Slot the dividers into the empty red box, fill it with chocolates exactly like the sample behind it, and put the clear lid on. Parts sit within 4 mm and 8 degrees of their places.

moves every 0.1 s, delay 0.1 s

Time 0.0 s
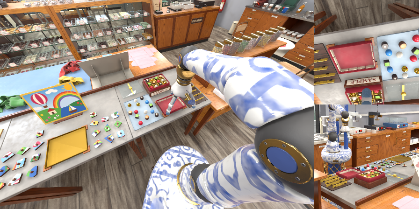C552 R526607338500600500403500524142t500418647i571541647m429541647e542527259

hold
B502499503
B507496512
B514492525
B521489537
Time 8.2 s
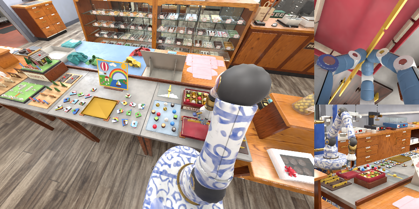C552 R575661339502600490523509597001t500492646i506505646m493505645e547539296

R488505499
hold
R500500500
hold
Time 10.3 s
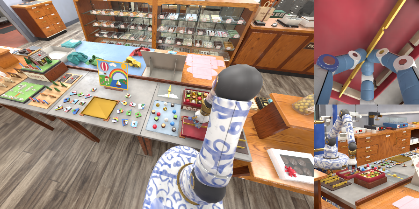C552 R571672338496600495524506597001t500492646i506505646m493505645e548542301

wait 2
R500501500t500507496i493494495m506495496
Rt500500498i501499498m499499498
Rt500492500i508503500m492503501
R500499500t500489500i511505501m490505501
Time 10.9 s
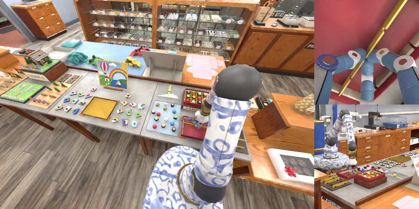C552 R571672339496600495524506597002t500491646i506505645m493505645e549543302

R500497500t500490501i512505502m490505502
R500493500t500495500i506503501m495503501
R502484499m498501501
R506475497
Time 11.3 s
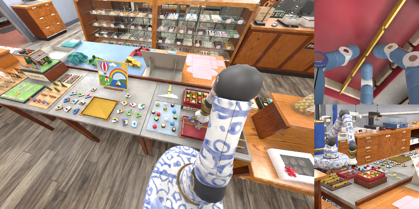C552 R571671339496600495524506597024t500480646i518510646m483510646e548542301

R518472492
R532474486
R542484482499500499500
R547495479498500499500
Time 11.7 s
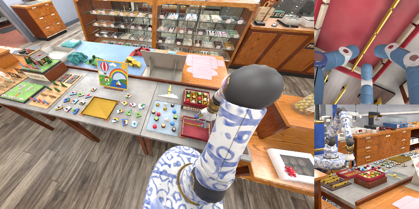C552 R579660335496600495523506597025t500480646i518510646m483510647e550537292

R550500479
R551500479498499499500
R550500478
R548501479499500499500
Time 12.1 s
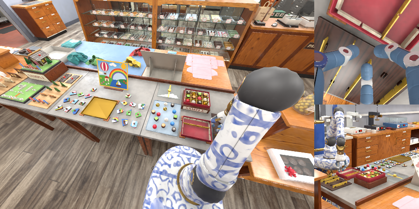C552 R600658326496600493523508597025t500480646i518510646m483510647e559538292

R544506481
R537512484499500499500
R525518489
R513520494
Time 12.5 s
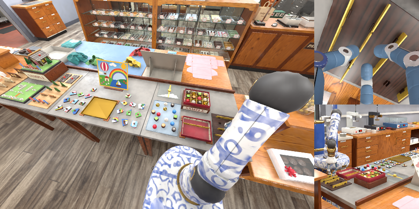C552 R620661317496600492523509597025t500480646i518510646m483510647e569543294

R504513498
R500504500
hold
R500500500
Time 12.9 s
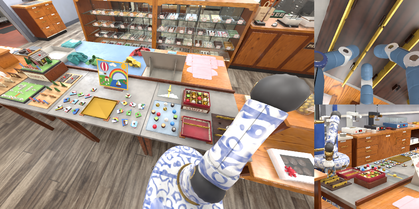C552 R623667316497600491523509597025t500480646i518510646m483510647e573546297

R500501500t500502501i498499501m503498500
R500505500t500504501i496498501m505497500
R500509500t500504500i496498500e501506507
R500510500t500506500i494497500m505497500
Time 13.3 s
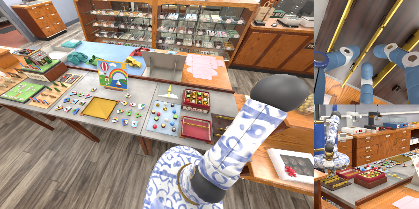C552 R623668316497600491523509597021t500481647i516509647m485509647e574546297

R500509501t500505500i495497500m505497500
Rt500505500i495497500m505497500
R500502500t500505500i494497500m505497500
Rt500505500i494497500m505497500
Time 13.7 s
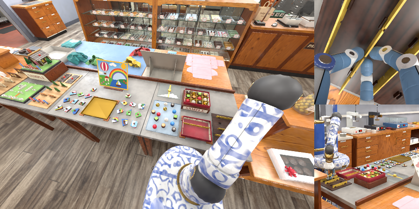C552 R623671316497600491523509597008t500488647i511506647m490506647e575548299

Rt500500499i494496499m501499499
Rt500504497i496496496m505496496
R500498500t500507496i493494494m509494494
R500489500t500510495i491493493m512493493
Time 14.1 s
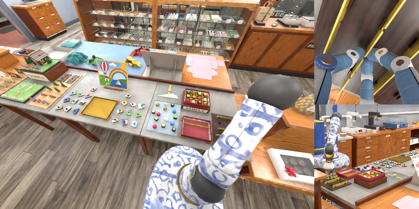C552 R623672316497600491523509597003t500489647i506504648m492505647e575548299

R498479500m510493494
R485475503i490494493m510494493
R471476506
R459485508499500499500
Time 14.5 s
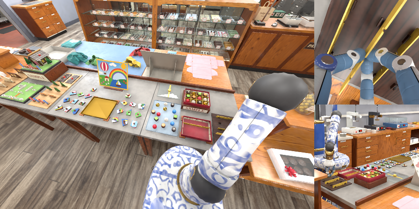C552 R620664317497600492523509597000t500490646i506504646m494504646e570544296

R451495510
R448499511499500499500
R448500511
R449500511500500499500
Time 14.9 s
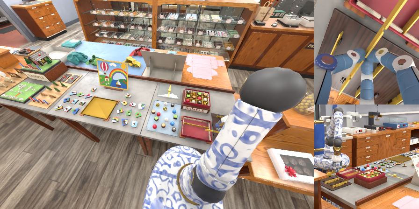C552 R600660321500600491523509597000t500490646i506504646m494504646e557538291

R450500511500500499500
R454500510
R460501509500500500500
R470505506
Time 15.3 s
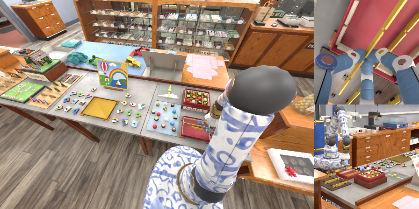C552 R578660325502600491523509597000t500490646i506504646m494504646e548535288

R479507504
R489505503
hold
hold
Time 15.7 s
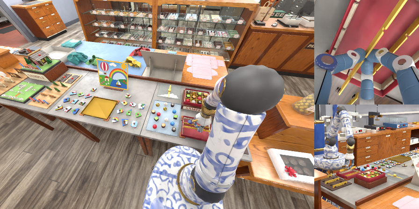C552 R568662328502600490523509597000t500490646i506504646m494504646e544535289

hold
R500502500501500499500
R500504500
R500506500501500499500
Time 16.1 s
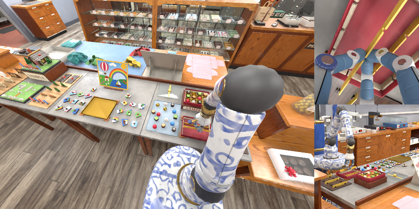C552 R568663328502600491523508597000t500490646i506504646m494504646e544535289

R500507500
R499505500
R498503501
R498503501501500502500
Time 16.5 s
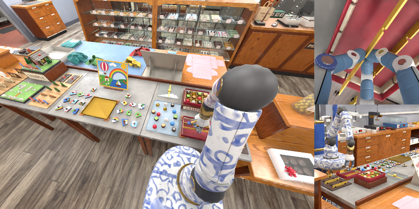C552 R568665328503600492524507597000t500490646i506504646m494504646e544536291

R500504500501500504500
R501506499
R501507500500500502500
R501507500
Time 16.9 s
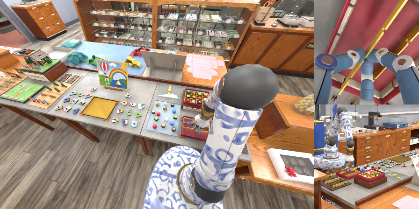C552 R568667328500600493523507597000t500490646i506504646m494504646e545537293

R501508500
R500508500
R500507500
R500504500
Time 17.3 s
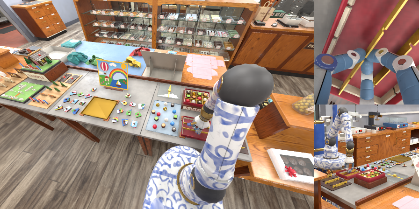C552 R568671328498600492523508597000t500490646i506504646m494504646e547539296

hold
hold
R500500500t500506497i493495496m507495496
R500501500t500502499i497498499m503498499
Rt500499500i501500500m499500500
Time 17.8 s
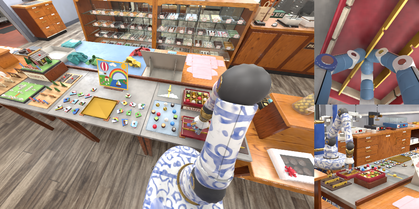C552 R568672328498600493523508597000t500490646i506504646m494504646e547539297

Rt500499500i501501500m499501500
R500497499t500498499i502501499m498501499
R501492499i502501499m498501499
R502483499t500494500i506503500m494503500
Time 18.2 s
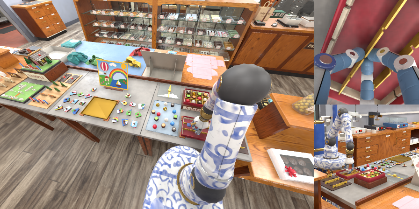C552 R568672328498600493523508597005t500488646i508505646m493505646e547539296

R505476498t500492501i509504501m491504501
R518473491t500494501
R531474485
R542483481i502501500e509495487
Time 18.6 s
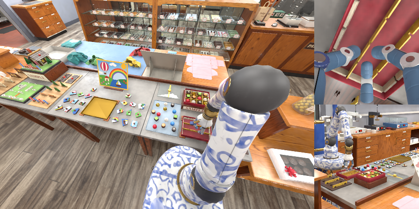C552 R572662326498600493523507597020t500481647i515509647m485509646e547535288

R547494478
R549500477499500500500
R550501477
R550500477499500500500
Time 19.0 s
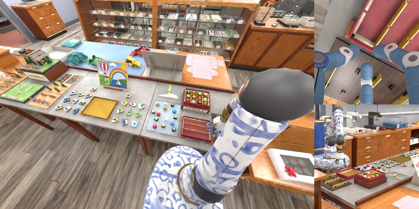C552 R592658317498600493523508597023t500480647i517510647m483510647e554534285

R549501477
R544506479499500499500
R537511482499500499500
R525517489
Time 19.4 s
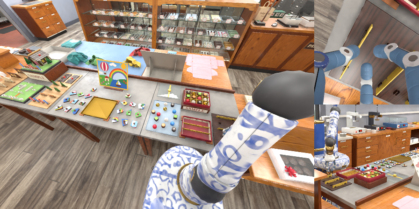C552 R613659307497600492523509597023t500480647i517510647m483510647e564537287

R514520494
R505514498
hold
hold
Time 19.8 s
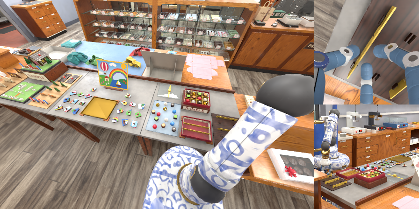C552 R621666303497600491523509597023t500480647i517510647m483510647e572542291

hold
R500504500t500503500i498499500m502499500
R500509500t500505500i496498500m504498500
R501511500t500505500i496498500
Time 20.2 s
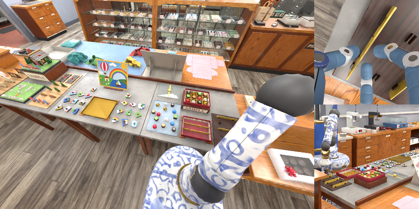C552 R620667303498600491523509597023t500481647i517510647m484509647e572542292

R500509500t500505500i495497500m504497500
R500505500t500505500i495497500m504497500
Rt500505500i495497500m504497500
Rt500505500i495497500m505498500
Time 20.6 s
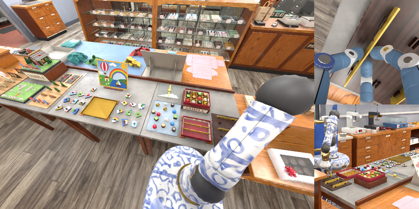C552 R621671303498600491523509597011t500487647i512507647m488507647e574544293

Rt500501500i495497500m505497500
Ri495497499m500500499
R500498500t500504498i496497498m503498498
R500490500t500508496i493495495m507496495
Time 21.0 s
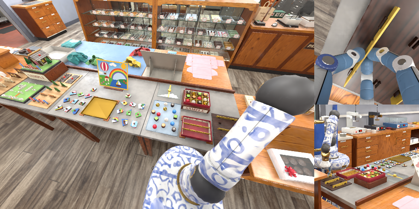C552 R621671303498600491523509597004t500489648i507505648m492505647e574544293

R498481501t500511494i490493492m511493493
R488475505500499500500
R477475511500496500500t500510495
R466485517500487500500m509494495
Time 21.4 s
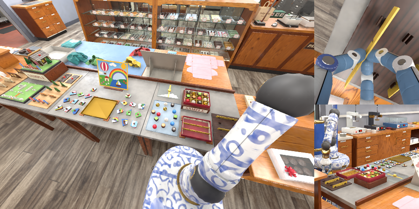C552 R618664304498600492522509597000t500491646i506504646m493505645e569540290

R460495521500477500500
R461499520500471499500
R464500518501470499500
R466500517501470500500
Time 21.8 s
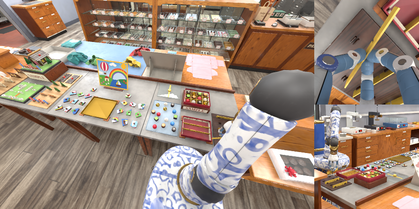C552 R603660312502600492492509599000t500491646i506505646m494505646e559535285

R468500516500469500500
R469500515501469499500
R469500516501470499500
R469500515501470500500
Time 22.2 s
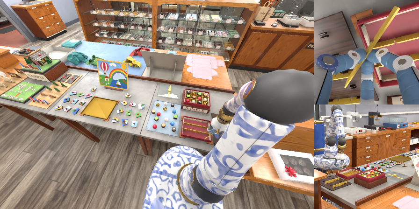C552 R588660320507600495447508585000t500491646i506505646m494505646e553533282

R469499516501469500500
R466499517501470499500
R464500518501471499500
R465501518501475500500
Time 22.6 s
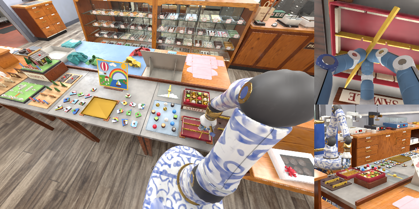C552 R574660327510600500415508552000t500491646i506505646m494505646e549532281

R468502516500480500500
R475504513500488500500
R482506509
R491505504
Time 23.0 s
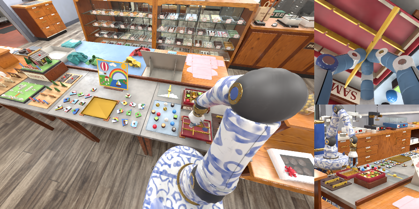C552 R560661334510599503403509524000t500491646i506505646m494505646e546533284

R497502501
hold
hold
R501501501501501501500
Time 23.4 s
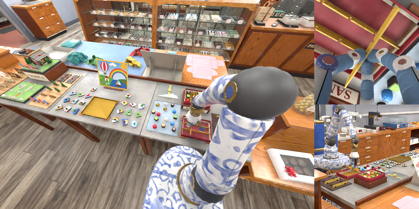C552 R557662335510599503403509524000t500491646i506505646m494505646e545533285

R501504501501501502500i491493494m509493494
R500506500501501501500e498502505
R500507499
R499505498
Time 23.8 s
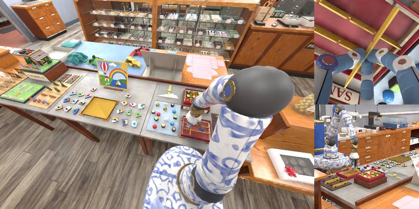C552 R557664336508600504403507525000t500491646i506505646m494505646e545534287

R500503497499500500500
R500503498497500501500
R500504501496500501500
R501506502496500501500
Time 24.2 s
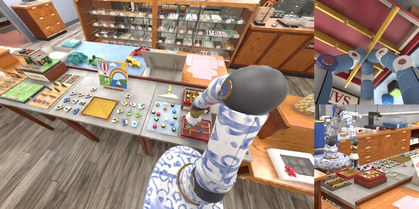C552 R557666335508600501403507525000t500491646i506505646m494505646e545535289

R501507502
R500508501499500500500
R500508500
R500507500
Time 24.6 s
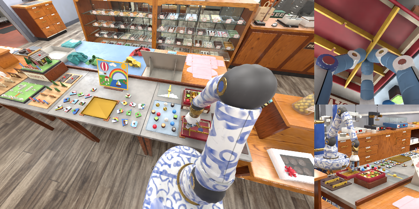C552 R557669335507600498403507525000t500491646i506505646m494505646e545537293

R500507500
hold
R500501500
hold
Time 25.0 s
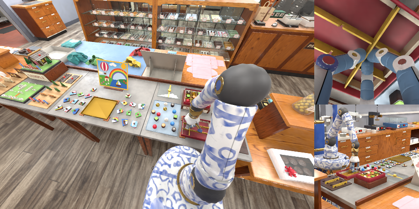C552 R557672335507600498403507525000t500491646i506505646m494505646e546538295

hold
R500500500t500507497i494495496m507494496
R500501500t500503499i498498499m502498499
Rt500499500i501500500m499500500
R500499500i501501500m499501500
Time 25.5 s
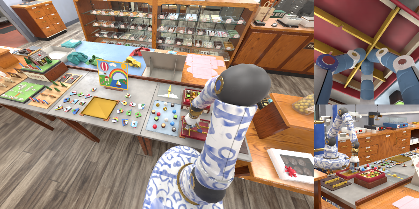C552 R557672335507600498403507525002t500490647i507505646m493505646e546538296

R500496500t500498499i501501499m498501499
R500493500t500498499i502501499
R502486500t500494500i506503500m495502500
R506478499t500492500i509504501m492504501
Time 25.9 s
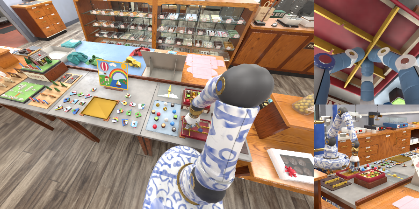C552 R557670335507600498403507525006t500487646i508506646m492506645e546538294

R517473498500503500500m492503501
R528474497500508500500
R538484497499517500500
R544494496499525500500
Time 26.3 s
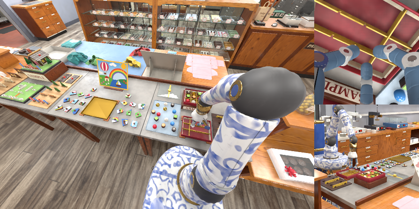C552 R567659334507600498406507534023t500480646i516510647m484509646e548534285

R543499496499529500500i501500500
R539499496500530499500
R535500497500531499500
R534500497499531500500
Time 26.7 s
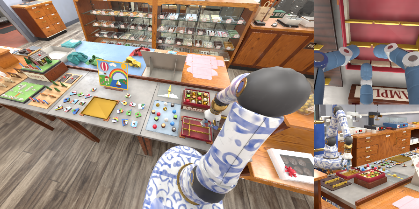C552 R585658333505600495430507571024t500480646i517510647m483509646e553535287

R534500497499530500500
R534500496499530499500
R535500496500531499500e509509513
R536500497500531499500
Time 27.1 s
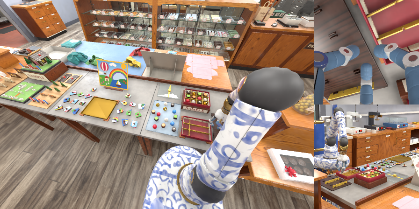C552 R600658331502600492470509595024t500480646i517510647m483509646e558538292

R539500496499530499500
R542501496499528500500
R540506496500522500500
R535513496500514499500
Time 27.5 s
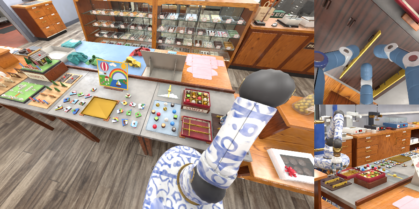C552 R617659329498600491514510599024t500480646i517510647m483509646e565544299

R523518498500507499500
R511519499
R504511500501500499500
R501503500
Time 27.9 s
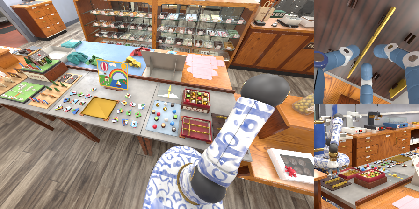C552 R626666328497600491523510597024t500480646i517510647m483509646e573551303

hold
hold
R500505500t500502500i497498500m502499500
R500510500t500504500i495497500m504498500
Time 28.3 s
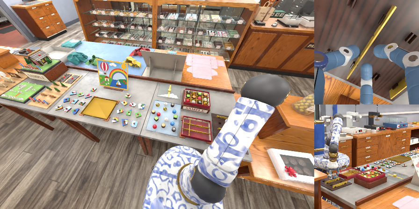C552 R626667329498600491523509597024t500480646i517510647m483509646e573551304

R500511500t500504500
R500509500t500504500i495497499m504498500
R500505500t500504500i495497499m504498500
Rt500504500i496498500m504498500
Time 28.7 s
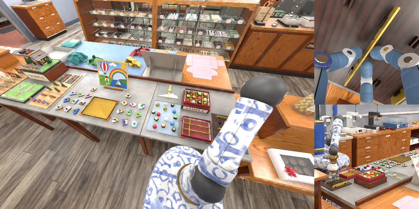C552 R626671329498600491523509597013t500485646i512507646m487507646e575553305

Rt500504500i496498500m504498500
Rt500504500i496498500m504498500
Rt500505500i496497500m504498500
R499498500t500499500i496497500m504497500
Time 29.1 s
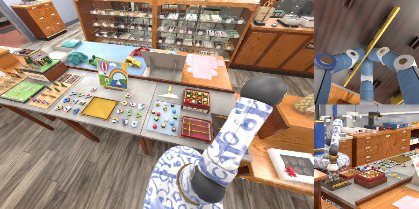C552 R626671329498600491523509597004t500489647i508505647m491505647e575553305

R499489500m505497500
R498479500500499500500t500505498i495497497m504497497
R486474501500495500500t500510496i492495494m507496494
R472476502500489500500t500512495i488493492m510494492
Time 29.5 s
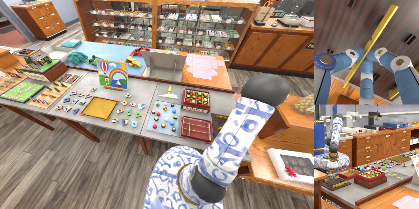C552 R625665329498600491522509597002t500489647i506504647m493504647e573550303

R463485502500480499500i489493492
R461495502500472499500
R463500503500468500500i490493493
R466500503501467500500
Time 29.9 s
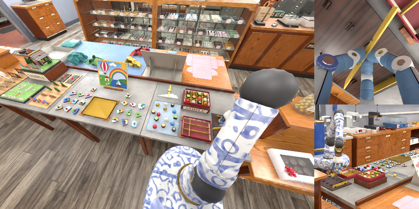C552 R609660330503600492488508599000t500490647i506504646m494504646e563542297

R469500502501468499500
R469500502500468499500
R469499502500468499500
R469499502501468500500
